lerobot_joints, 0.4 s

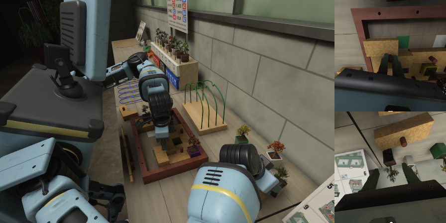R joints 131 61 -99 101 -112 57 -136, 649 -353 107, 64 4 -77, -6 100 1, 64. L joints 137 1 -97 97 106 -82 79, 399 -79 89, -1 1 -100, 27 96 0, 13. Torso joints 355. Base. Camera 293 -581 601, 21 80 -56, 95 -31 -8
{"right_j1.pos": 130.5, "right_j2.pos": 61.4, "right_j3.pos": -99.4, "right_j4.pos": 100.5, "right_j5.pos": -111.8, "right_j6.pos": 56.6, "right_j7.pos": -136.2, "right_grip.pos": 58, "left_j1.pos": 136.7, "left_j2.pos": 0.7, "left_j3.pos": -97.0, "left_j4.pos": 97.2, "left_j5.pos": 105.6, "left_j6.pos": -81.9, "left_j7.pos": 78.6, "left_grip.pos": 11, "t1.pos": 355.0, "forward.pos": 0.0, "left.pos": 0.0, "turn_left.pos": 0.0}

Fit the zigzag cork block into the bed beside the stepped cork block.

{"right_j1.pos": 130.5, "right_j2.pos": 61.4, "right_j3.pos": -99.4, "right_j4.pos": 100.5, "right_j5.pos": -111.8, "right_j6.pos": 56.6, "right_j7.pos": -136.2, "right_grip.pos": 58, "left_j1.pos": 135.8, "left_j2.pos": 0.6, "left_j3.pos": -97.7, "left_j4.pos": 97.4, "left_j5.pos": 104.5, "left_j6.pos": -81.2, "left_j7.pos": 78.9, "left_grip.pos": 0, "t1.pos": 355.0, "forward.pos": -0.1, "left.pos": 0.1, "turn_left.pos": 0.0}
